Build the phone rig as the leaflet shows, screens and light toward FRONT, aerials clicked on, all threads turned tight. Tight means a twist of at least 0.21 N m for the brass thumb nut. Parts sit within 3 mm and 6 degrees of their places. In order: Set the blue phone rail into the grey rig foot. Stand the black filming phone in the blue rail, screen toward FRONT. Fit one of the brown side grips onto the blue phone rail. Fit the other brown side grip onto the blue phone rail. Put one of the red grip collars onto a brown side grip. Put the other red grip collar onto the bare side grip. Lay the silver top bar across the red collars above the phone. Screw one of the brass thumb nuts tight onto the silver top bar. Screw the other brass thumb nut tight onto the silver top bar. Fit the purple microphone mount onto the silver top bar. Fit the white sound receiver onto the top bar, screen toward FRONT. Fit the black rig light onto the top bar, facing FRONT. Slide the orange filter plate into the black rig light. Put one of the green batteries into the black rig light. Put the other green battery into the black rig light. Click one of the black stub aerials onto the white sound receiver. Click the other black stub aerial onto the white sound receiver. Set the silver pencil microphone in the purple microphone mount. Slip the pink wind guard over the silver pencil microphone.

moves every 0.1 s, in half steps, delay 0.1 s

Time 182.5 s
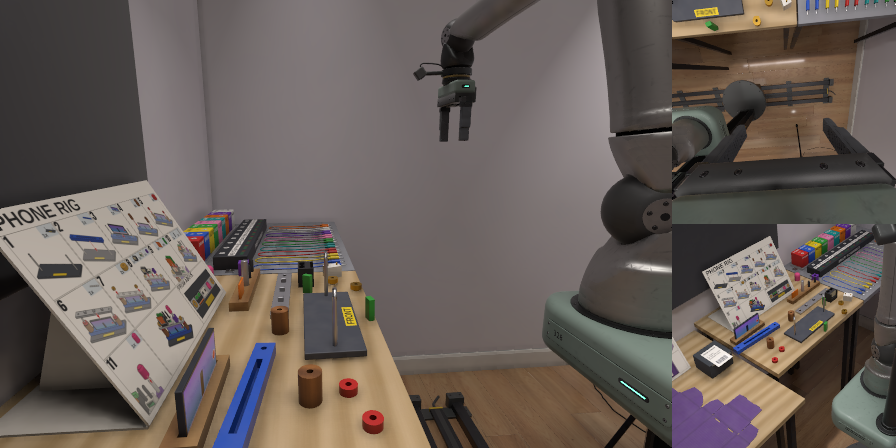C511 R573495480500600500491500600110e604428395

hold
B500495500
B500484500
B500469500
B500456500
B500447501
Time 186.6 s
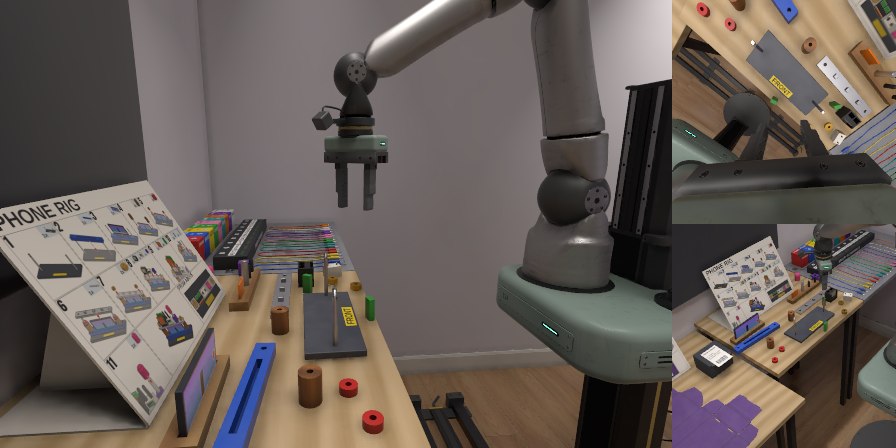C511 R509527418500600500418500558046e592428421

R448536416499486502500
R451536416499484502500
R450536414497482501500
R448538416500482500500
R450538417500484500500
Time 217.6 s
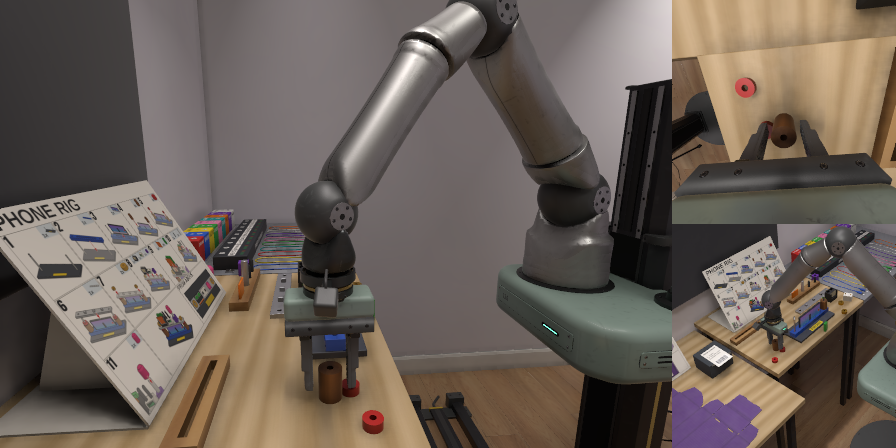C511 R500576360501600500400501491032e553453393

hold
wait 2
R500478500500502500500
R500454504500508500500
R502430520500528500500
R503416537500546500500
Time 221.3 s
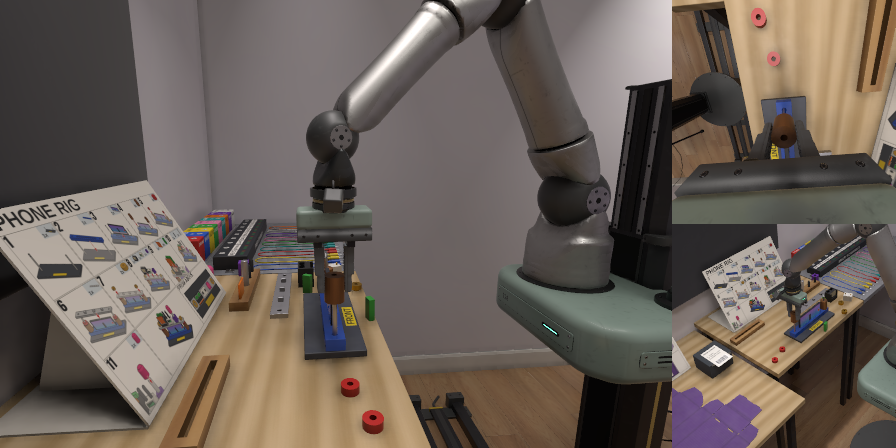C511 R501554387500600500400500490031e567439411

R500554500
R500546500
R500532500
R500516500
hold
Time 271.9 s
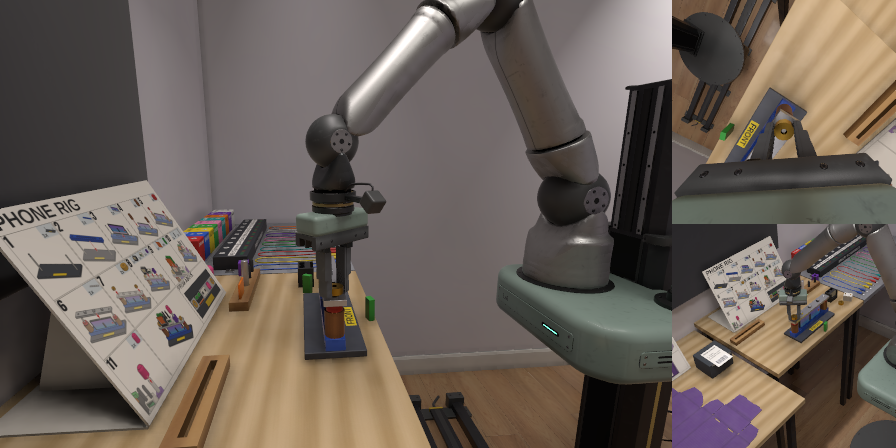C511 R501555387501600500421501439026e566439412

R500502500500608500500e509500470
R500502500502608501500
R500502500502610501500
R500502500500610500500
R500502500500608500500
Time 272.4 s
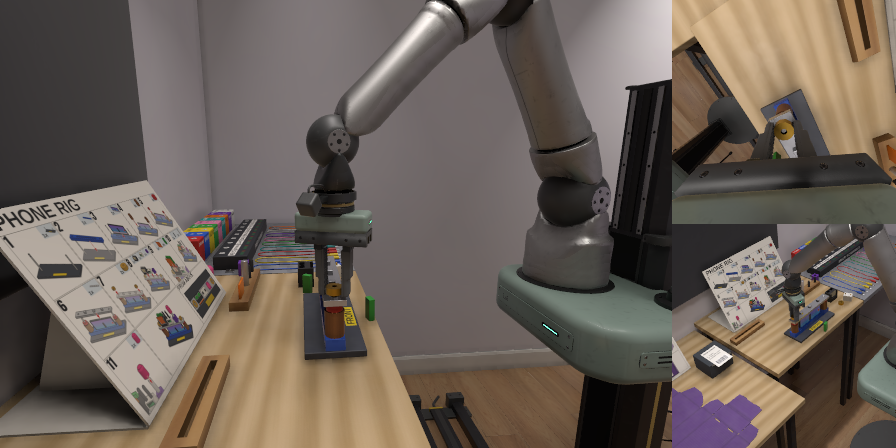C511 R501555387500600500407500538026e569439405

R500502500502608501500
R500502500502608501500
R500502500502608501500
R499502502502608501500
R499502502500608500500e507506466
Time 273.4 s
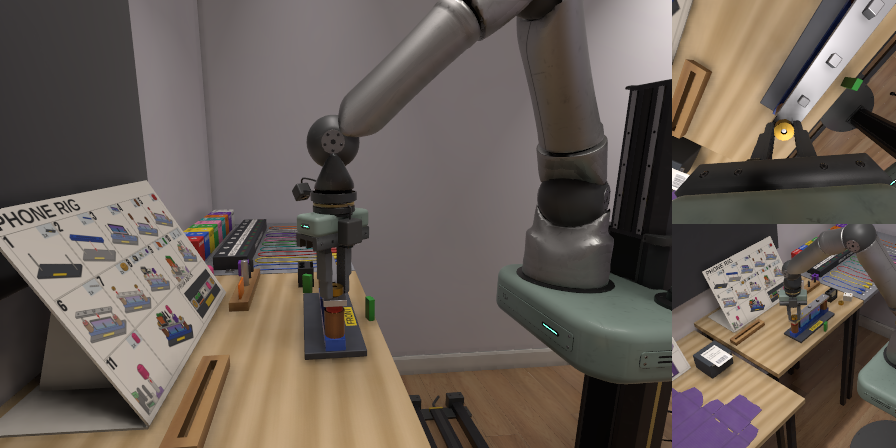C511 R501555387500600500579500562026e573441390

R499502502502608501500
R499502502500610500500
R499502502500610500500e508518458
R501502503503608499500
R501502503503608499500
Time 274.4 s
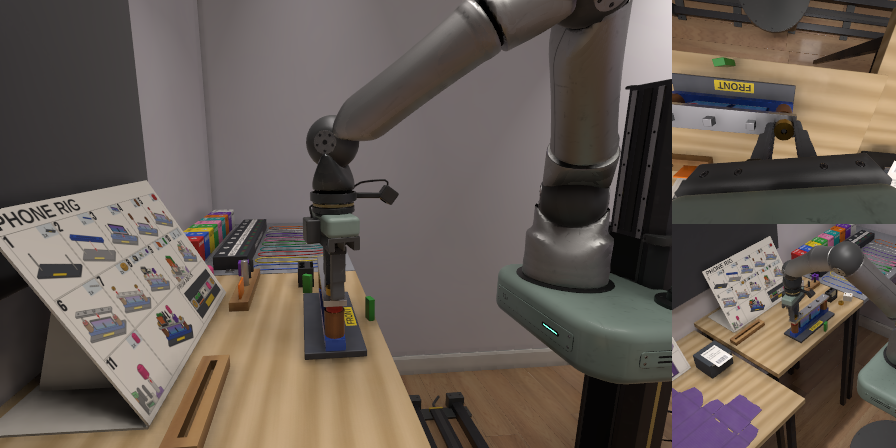C511 R501555387500600500522500403026e577450370

R502502501500508500510
hold
hold
hold
R500500500501492498500
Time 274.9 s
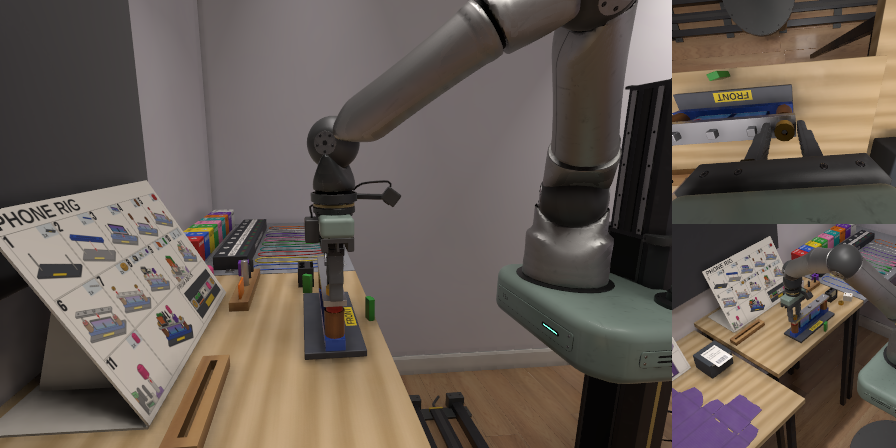C511 R501555387500600500510500401036e577451369

R498500499501454498500
R498500499500412500500
R500498500499394502500
R502500501500392500500
R500500500500392500500e492484535
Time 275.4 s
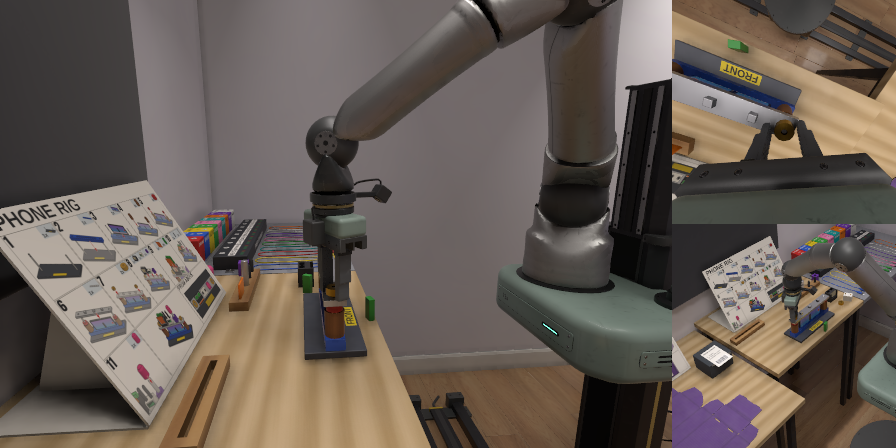C511 R501555387500600500562500421036e576448375

R500500500498392499500
R500500500498392499500
R499498502500392500500
R500498500500392500500
R500500500500392500500
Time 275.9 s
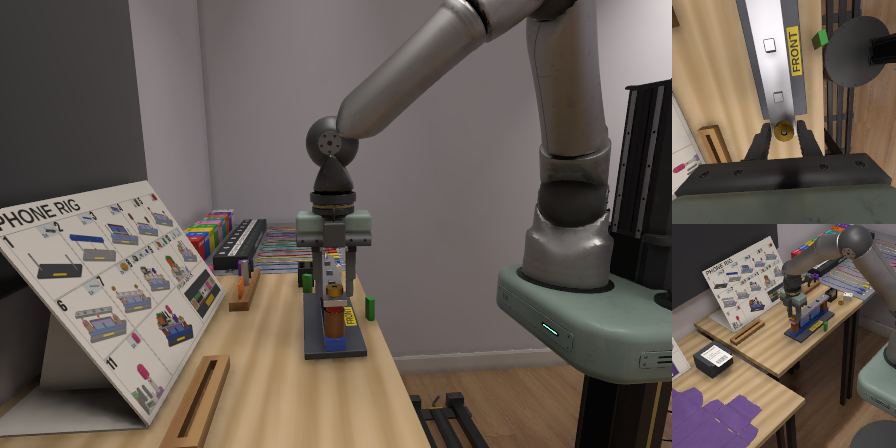C511 R501555387500600500599500514036e574443386

R500502500500392500500
R500500500498392499500
R500500500499392497500
R500500500500392500500
R501500498500392500500e496496521
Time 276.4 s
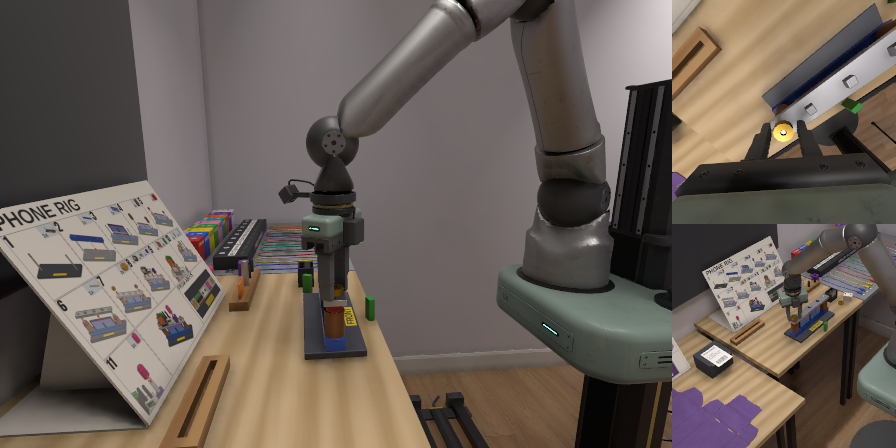C511 R501555387501600500537499593036e571440395

R500500500500392500500
R498500499500392500500
R499498502498392499500
R500500500498392499500
R500500500500392500500
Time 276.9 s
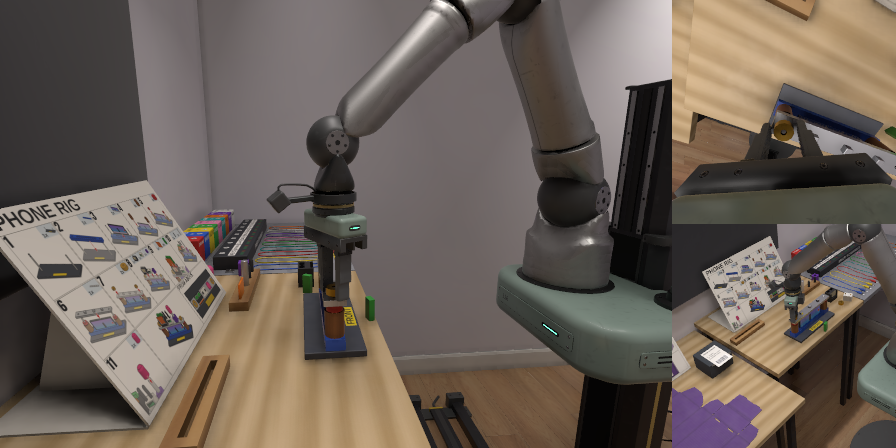C511 R501555387500600500438500579036e569439402

R500500500500392500500
R500500500500394500500
R500500500500392500500
R502500501500392500500e494500517
R500500500500392500500
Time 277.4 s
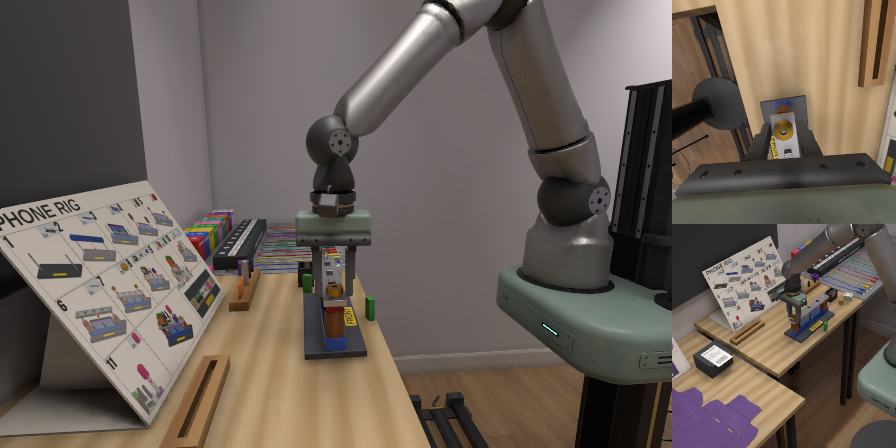C511 R501555387500600500401500486036e567439409

R500500500500392500500
R500500500500392500500
R500500500500392500500
R500500500500392500500
R500500500498396499500
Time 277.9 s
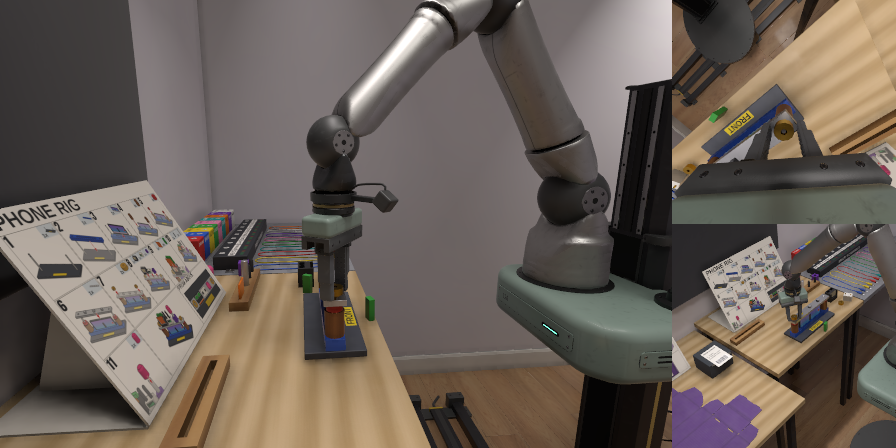C511 R501555387500600501462501407036e565439415

R500500500498418499500
R500500500500446500500
R500502500500472500500
hold
R500500500
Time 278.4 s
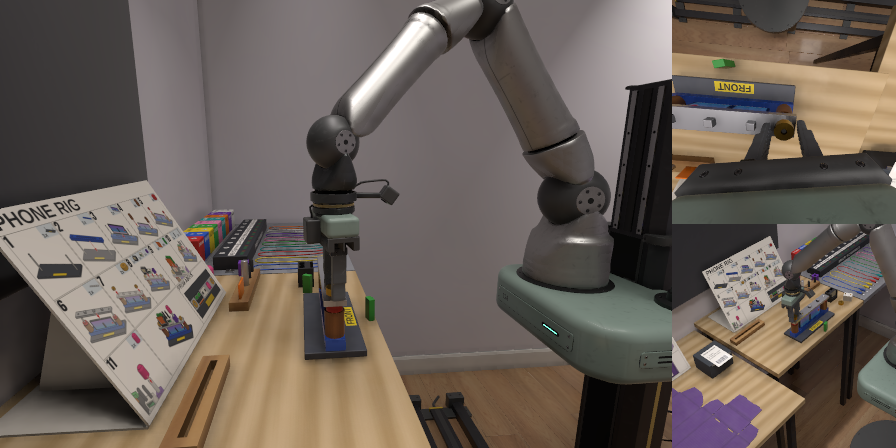C511 R501555387500600500527500404036e563440420

R501498498500502500464
hold
hold
hold
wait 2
R500500500500546500500
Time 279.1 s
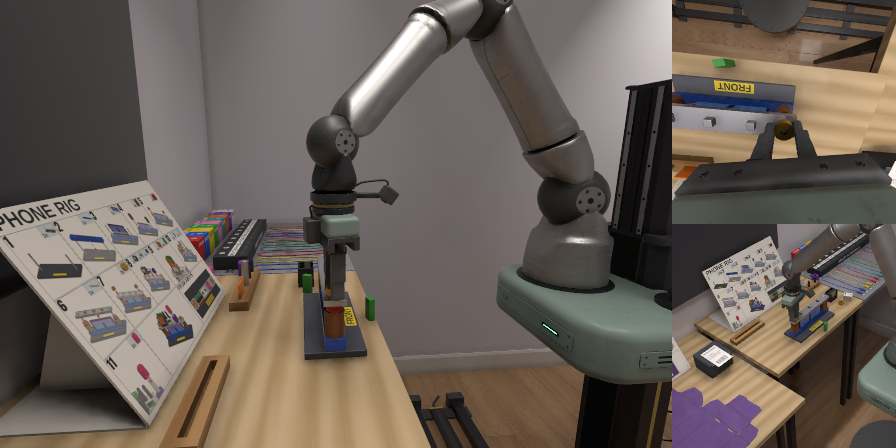C511 R501555387500600500527500404027e563440420

R500500500500592500500e509496470
R500500500500606500500
R500502500502608501500
R500502500502610501500
R500502500500608500500
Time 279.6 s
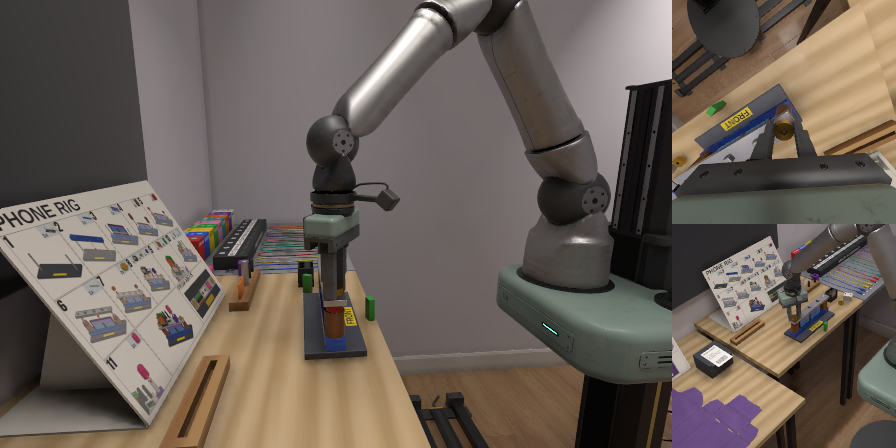C511 R501555387500600500453500412027e566439414

R500502500500608500500
R500502500500608500500
R500502500500608500500
R500502500500608500500
R500502500500608500500
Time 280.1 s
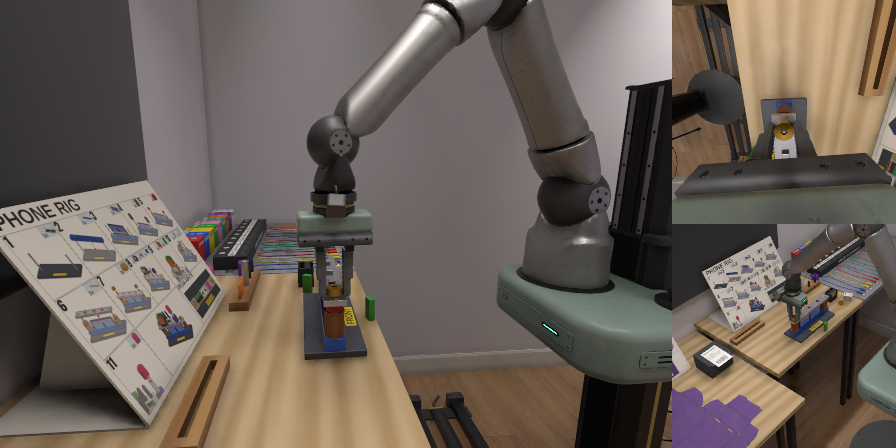C511 R501555387500600500400500497027e568439408

R500502500500608500500
R500502500500608500500e508504468
R500502500501610498500
R500502500501610498500
R500502500500608500500
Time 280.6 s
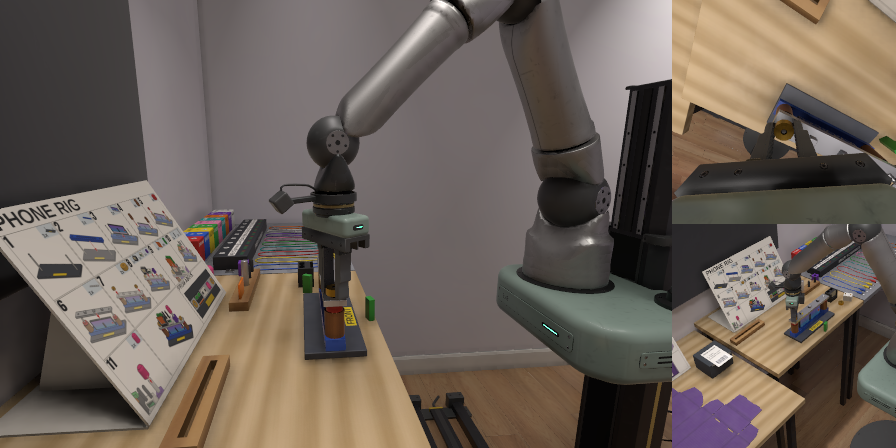C511 R501555387500600500447500585027e570440401

R499502502502608501500
R499502502502608501500
R499502502502608501500
R499502502502608501500
R499502502502608501500
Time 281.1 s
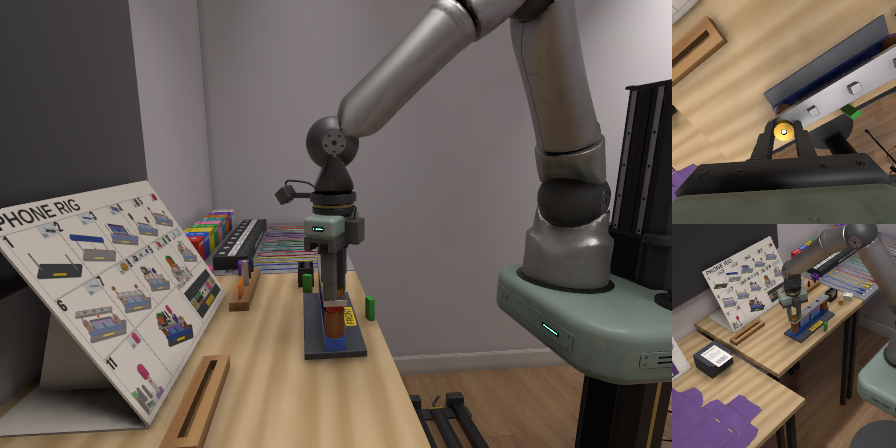C511 R501555387500600500547500588027e572441394

R499502502502608501500e507510462
R499502502500608500500
R499502502500608500500
R499502502503608499500
R499502502503608499500
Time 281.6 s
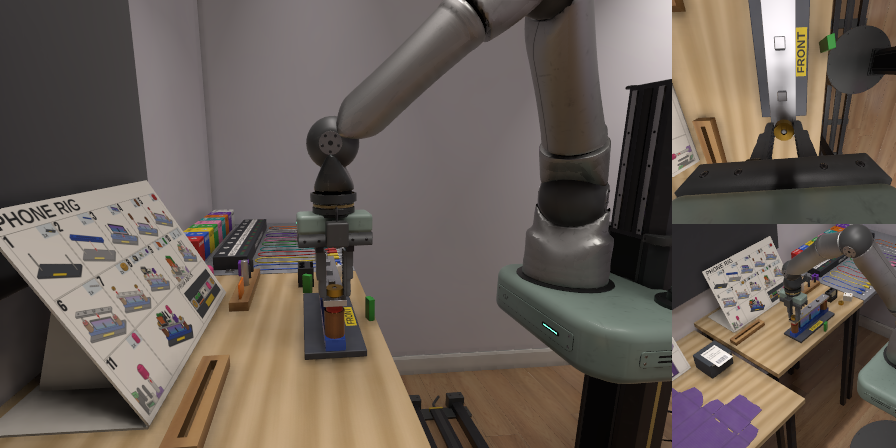C511 R501555387500600500600500504027e574443385

R499502502502610501500e509522456
R499502502500606500500
R499502502500594500500
R499502502502580501500
R499502502502562501500
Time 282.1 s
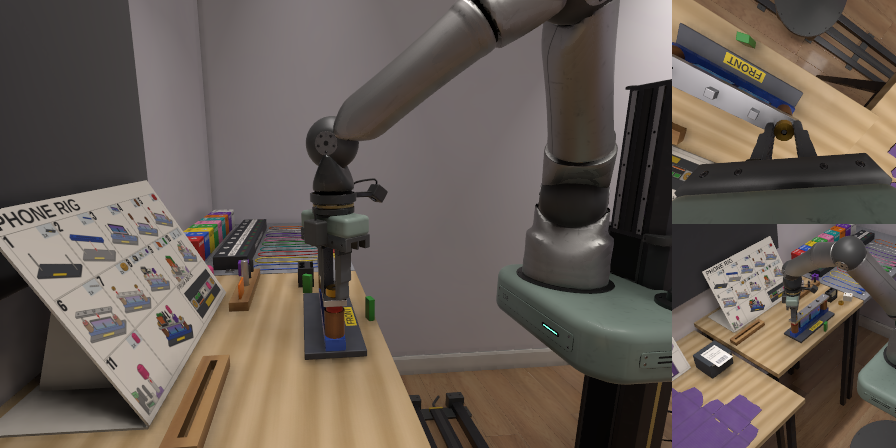C511 R501555387501600500557499418027e576448374

R499502502500548500500
R500502500500528500500
hold
hold
R500502500500504500510
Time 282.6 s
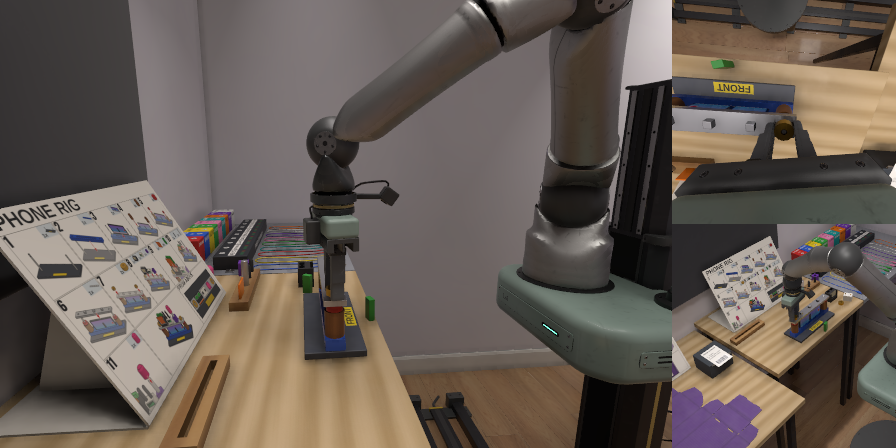C511 R501555387500600500525500403026e577451370

hold
hold
R500500500
hold
hold
R500480500
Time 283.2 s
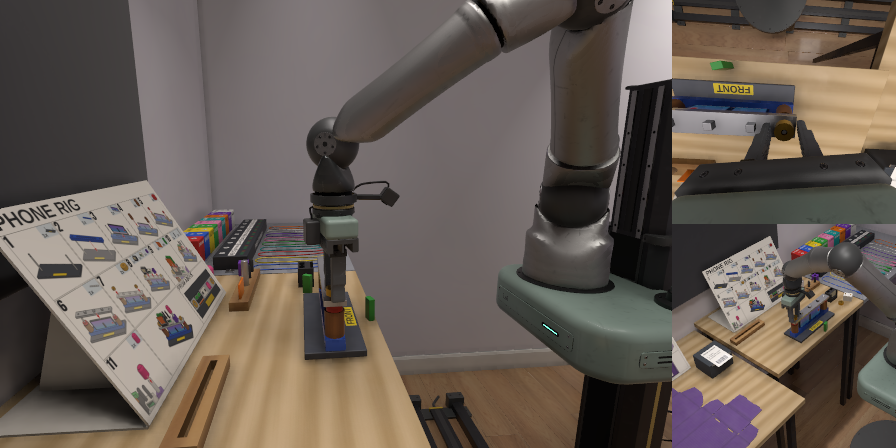C511 R501555387500600500524500403036e577451370

R500462500500496500500
R501464503500484500500
R500474504500468500500
R501480510501442498500
R499484516500418500500
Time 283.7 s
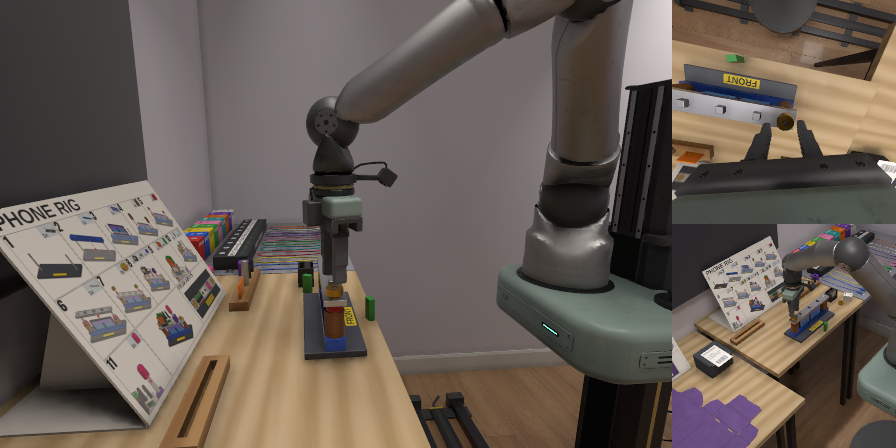C511 R501548387500600500542500409036e580447374

R498488527500408500500e497476543
R500488538500406500500e495478546
R499490547500406500500
R498492556500404500503
R498494560500404500500
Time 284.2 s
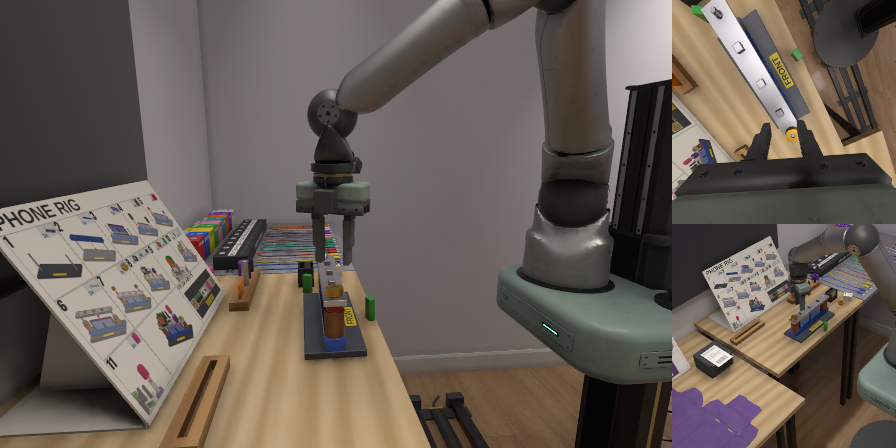C511 R501544397500600500597500475036e579440387

R499496566500406500500
R499498570500406500500
R499502574500404500500
R499504577500404500500
R500506580500404500503
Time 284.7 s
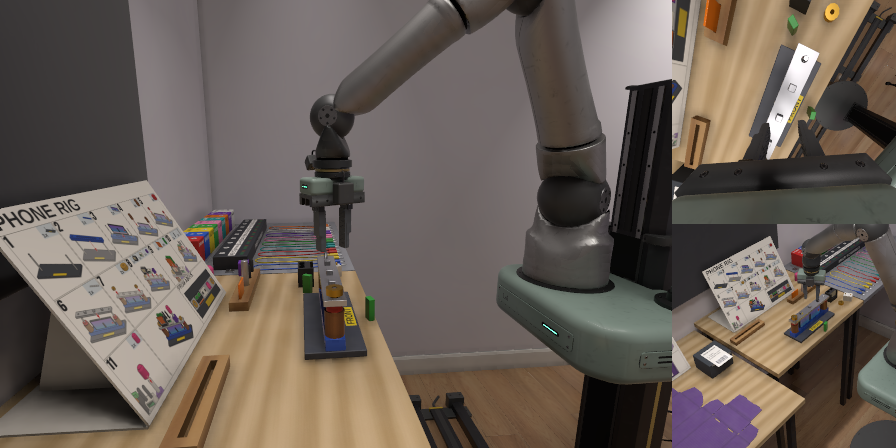C511 R500544417500600500578500562039e576436402

R499510582500406500500
R499514582500406500500
R500516580501404498500e477506537
R499520577501404498500e475510536
R499526574500404500500e475510541
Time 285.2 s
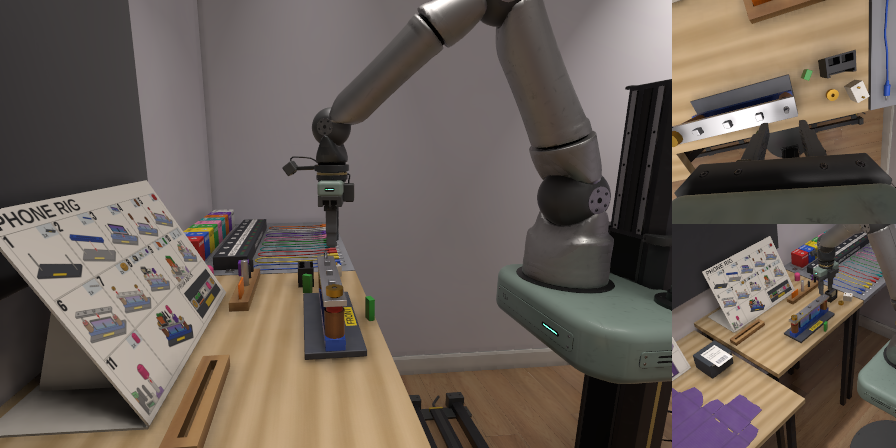C511 R500547439500600500498500600042e570437415

R500530573500404500500
R498532567500404500500
R500536561500404500500
R500542554500404500500
R499548547500404500500
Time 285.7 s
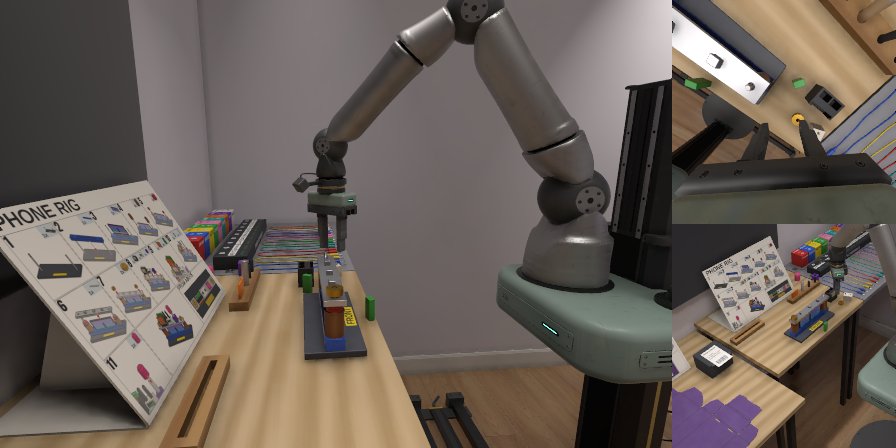C511 R499557458501600500419501559042e563440427

R499552539501406503500
R500554531501408503500
R500552519500418500500
R498544511500434500500
R500526504500460500500
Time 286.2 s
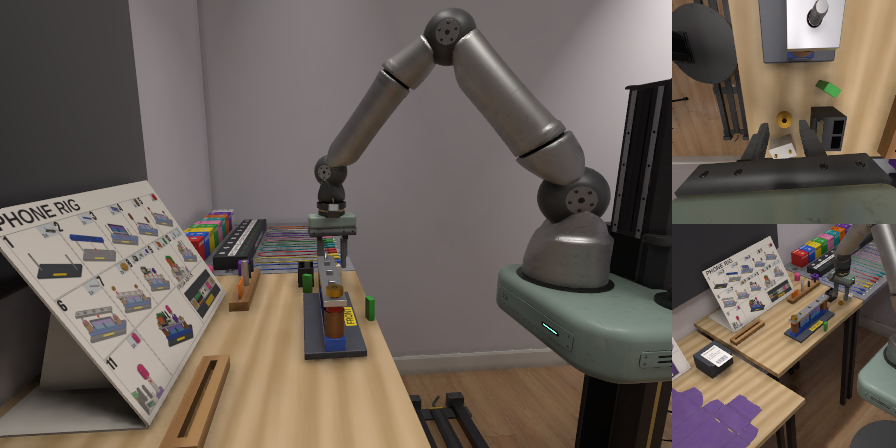C511 R499571467501600500402501479042e557447441

R500512500500482500500
R500504500
hold
R500500500500500500500
hold
R500502500
R498512499
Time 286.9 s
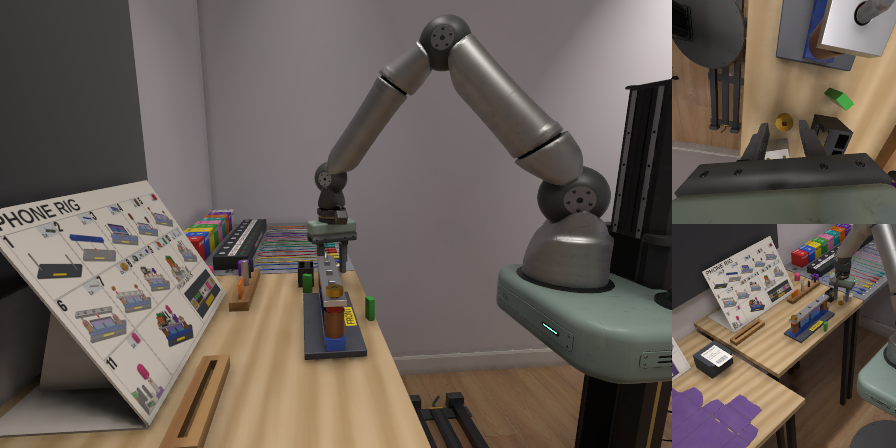C511 R499574467501600500406501465042e555448444

R499524497499500502500
R499526497e487512499
R500522500
R500512500
R502504501
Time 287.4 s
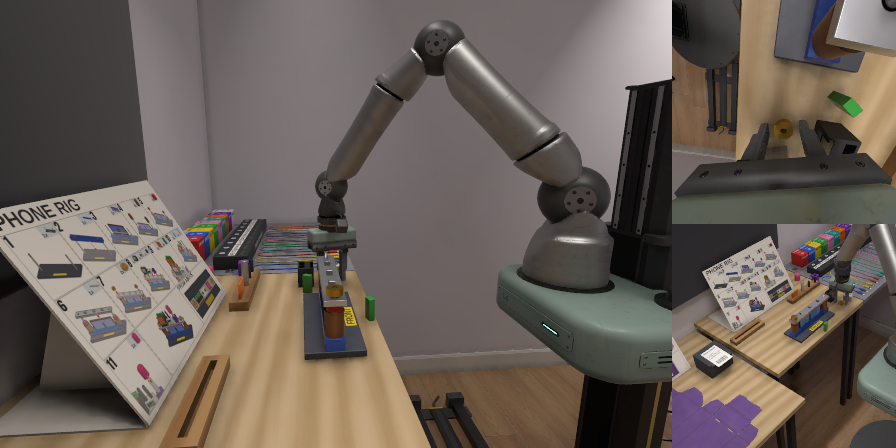C511 R499579466500600500406500465042e553451444

hold
R500500500500500500460
R500500500500500500460
R500500500500500500473
hold
